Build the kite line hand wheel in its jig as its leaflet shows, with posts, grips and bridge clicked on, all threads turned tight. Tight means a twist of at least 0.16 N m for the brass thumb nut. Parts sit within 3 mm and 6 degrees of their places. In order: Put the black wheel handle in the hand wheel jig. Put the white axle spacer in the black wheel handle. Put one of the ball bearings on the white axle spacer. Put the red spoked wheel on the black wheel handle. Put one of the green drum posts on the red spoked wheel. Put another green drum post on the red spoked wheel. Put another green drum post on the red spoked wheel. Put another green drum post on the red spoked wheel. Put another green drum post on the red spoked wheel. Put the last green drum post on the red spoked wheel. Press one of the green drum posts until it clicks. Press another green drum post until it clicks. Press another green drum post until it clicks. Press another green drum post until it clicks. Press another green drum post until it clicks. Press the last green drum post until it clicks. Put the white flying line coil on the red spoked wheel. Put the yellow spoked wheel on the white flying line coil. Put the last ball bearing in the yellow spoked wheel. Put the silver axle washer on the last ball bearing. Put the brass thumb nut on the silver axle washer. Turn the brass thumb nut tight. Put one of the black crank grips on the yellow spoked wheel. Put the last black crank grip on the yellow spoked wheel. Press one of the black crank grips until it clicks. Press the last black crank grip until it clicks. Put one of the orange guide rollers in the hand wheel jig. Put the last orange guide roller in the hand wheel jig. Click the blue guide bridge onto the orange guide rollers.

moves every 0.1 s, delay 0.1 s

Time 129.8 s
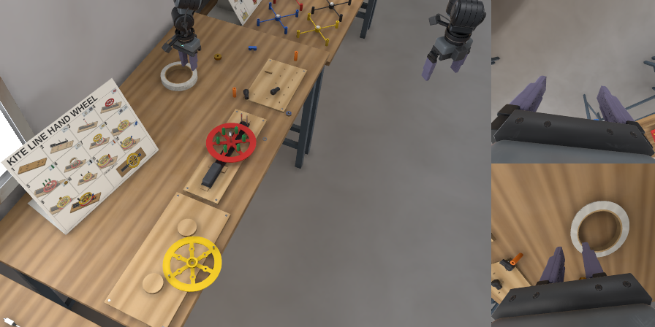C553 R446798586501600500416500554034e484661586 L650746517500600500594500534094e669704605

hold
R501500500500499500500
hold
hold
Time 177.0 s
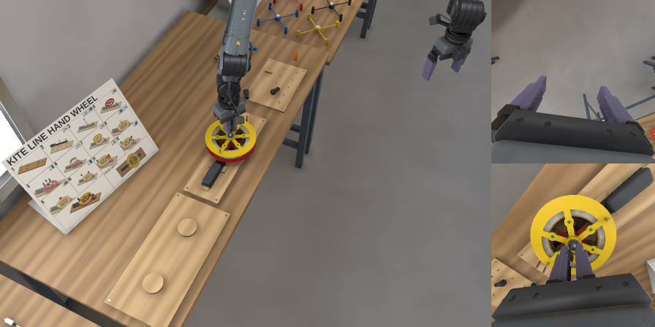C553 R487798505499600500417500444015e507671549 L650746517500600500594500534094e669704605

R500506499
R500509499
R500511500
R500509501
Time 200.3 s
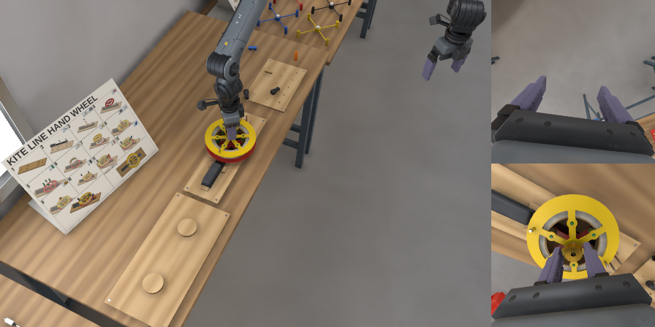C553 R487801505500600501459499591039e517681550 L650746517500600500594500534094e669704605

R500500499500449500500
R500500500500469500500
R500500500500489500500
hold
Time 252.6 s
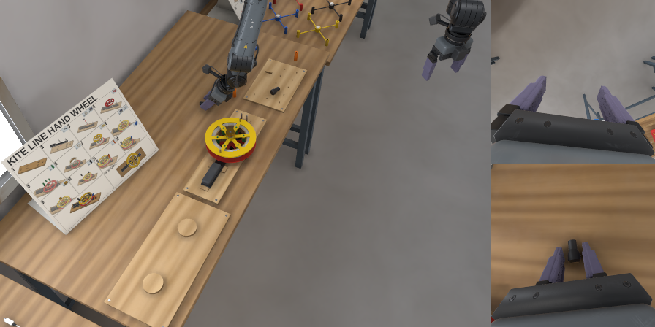C553 R461820556443581515525500597031e516693570 L650746517500600500594500534094e669704605

hold
hold
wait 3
R500486499500502499500
R501472496499503498500
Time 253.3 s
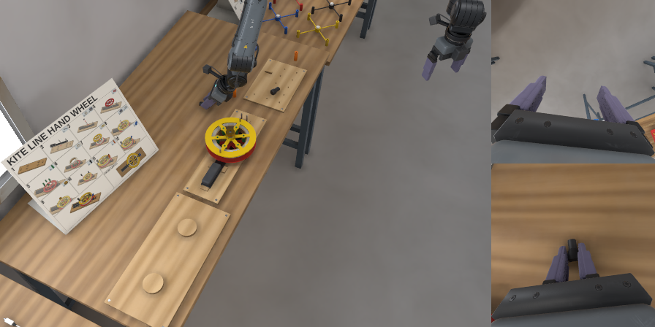C553 R462819556443581515525500597021e512690570 L650746517500600500594500534094e669704605

R500468485497508493500
R506476475495515486500
R510481467493520482500
R510483465491521481500
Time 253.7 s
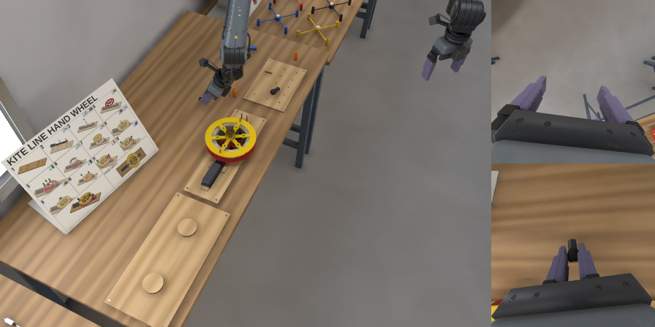C553 R463807549457589518540501591021e499676567 L650746517500600500594500534094e669704605

R509485465489521482500
R509486465488521483500
R509486465487521484500
R509485465485521485500e491488501
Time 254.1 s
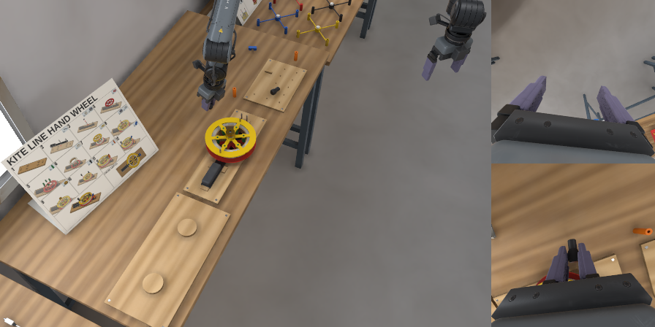C553 R467801533487599511568501574021e497672566 L650746517500600500594500534094e669704605

R509485466484521487500e488488506
R509486466483521488500
R509486466482521489500
R508486466481521491500
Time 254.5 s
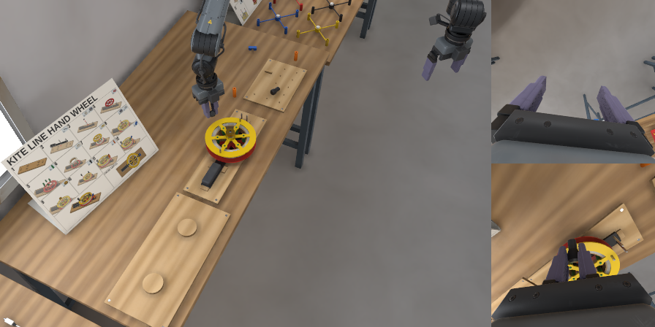C553 R471794518506599488588501548021e492667570 L650746517500600500594500534094e669704605

R509486465481521493500
R510486466480521494500
R509486466479521496500
R508486466479521498500
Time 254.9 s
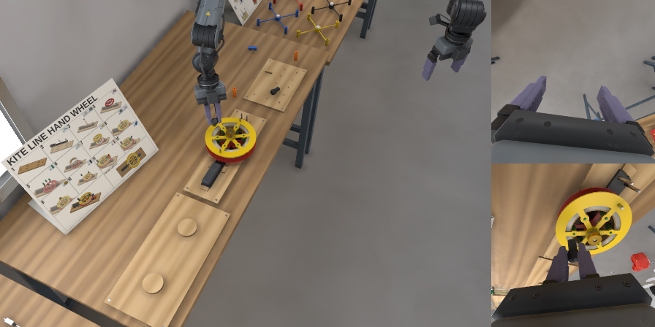C553 R475788503507590457598500518021e489667579 L650746517500600500594500534094e669704605

R509490465479521499500
R509496467480521501500
R506511477485516501500
R503528489492508501500
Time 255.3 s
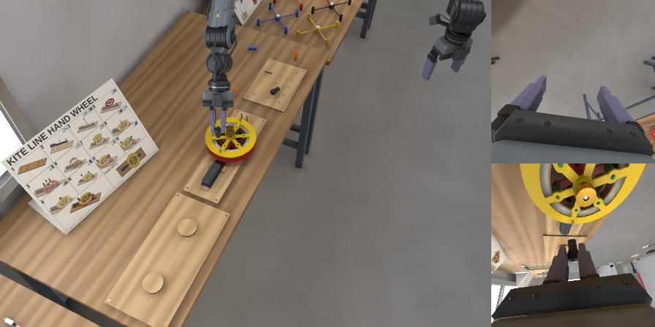C553 R479785488491574433599500487021e495679584 L650746517500600500594500534094e669704605

R502528497
R502515500
R500504500
hold
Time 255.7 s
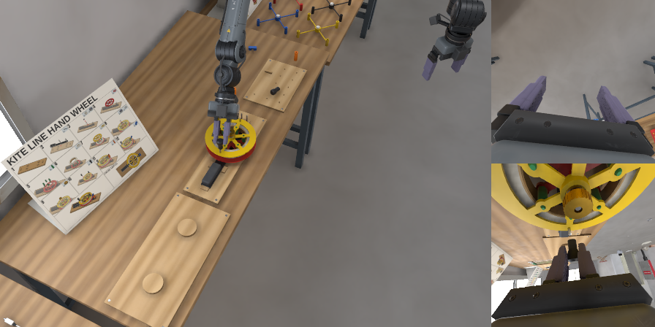C553 R479794487488571430599500483021e503686582 L650746517500600500594500534094e669704605

hold
hold
R500502501
R500505502
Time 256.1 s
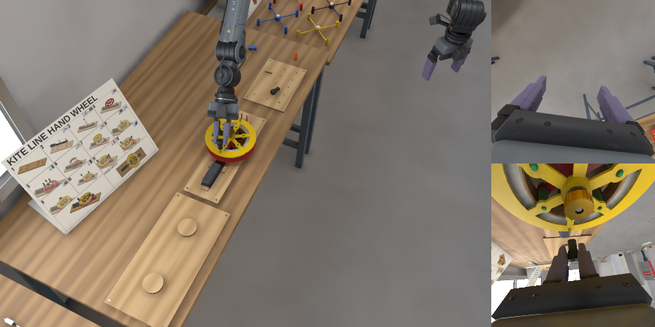C553 R479794487488571430599500483021e503686581 L650746517500600500594500534094e669704605

R500506501500500501500
R500505500
R500504500
R500505500
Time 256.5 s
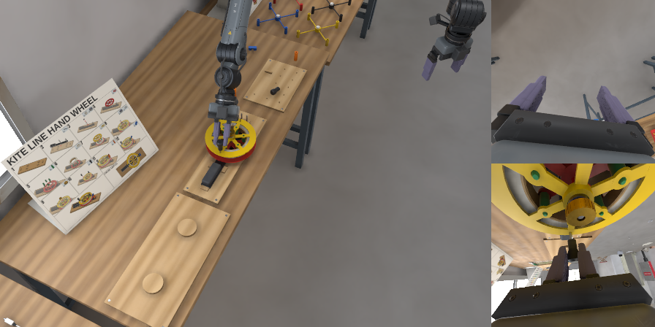C553 R479796487487571430599501483021e505688580 L650746517500600500594500534094e669704605

R500508500
R500509501
R501507502
hold
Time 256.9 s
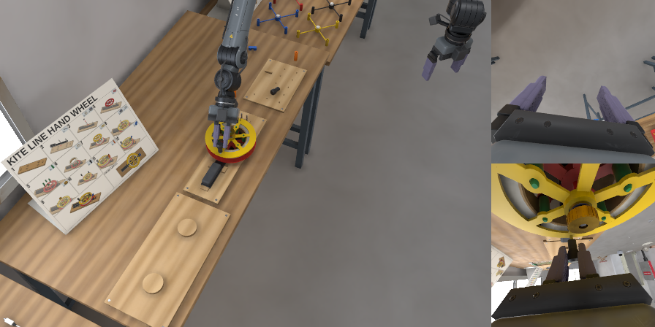C553 R479799487487571430599501483021e508690578 L650746517500600500594500534094e669704605

hold
hold
R500500500500500500510
hold
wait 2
